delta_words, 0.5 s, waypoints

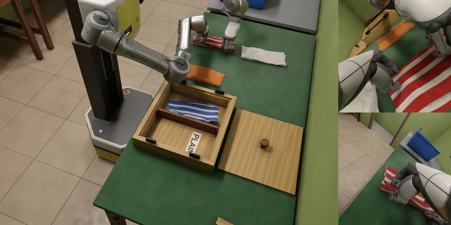R 189 1046 1396, 1 100 1, 36 -1 93, 23, tips 15 32 135, 25 71 135, 6 72 136, -11 72 131. L 341 1045 1351, 1 100 2, 37 -2 93, 28, tips 15 -27 134, 24 -69 136, 6 -74 135, -11 -70 132. Base. Camera 1064, 1 77 63, 100 -1 0

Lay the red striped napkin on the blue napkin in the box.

R right 1 away 3 close 20t502510500i500489500m500489500r500490500 L right 1 away 2 close 15t502493500i500509499m500508500r500512499 B500500500
